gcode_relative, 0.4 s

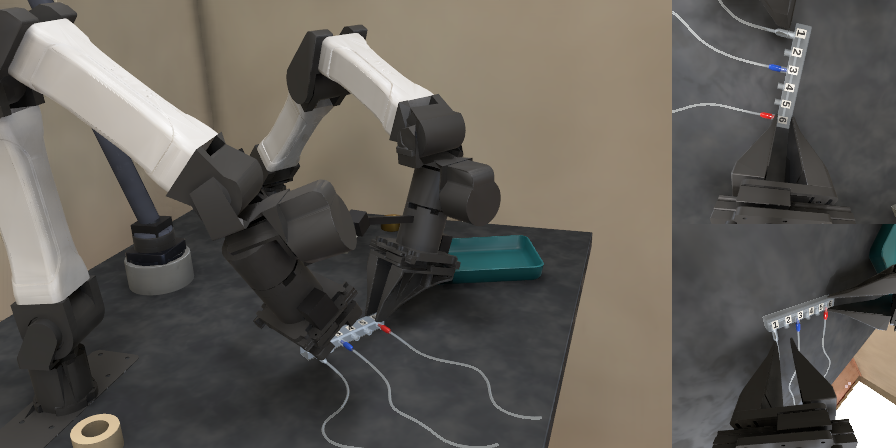R 322 -172 41, 28 42 -86, 47 72 51, 17. L 368 -71 24, -22 -30 -93, -82 57 1, 17. Camera 593 -820 447, -32 88 -36, 95 31 -7

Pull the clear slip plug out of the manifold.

T2 G91 G1 X-0.6 Y2.4 Z3.2 A0.9 B0.1 C0.0 S7.1
